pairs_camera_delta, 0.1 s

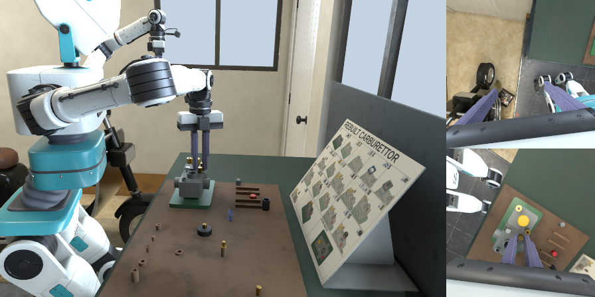R -71 53 989, -2 96 29, 94 -8 32, 18. L -282 -302 1424, -2 96 29, 22 29 -93, 128. Base. Camera 455, 2 -96 -29

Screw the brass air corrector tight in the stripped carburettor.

R: position x=+0 y=+0 z=+0 rotation rx=+0.0 ry=+0.2 rz=+0.0 grip=-18 | L: position x=+0 y=+0 z=+0 | base forward=+0 left=+0 turn_left=+0.0
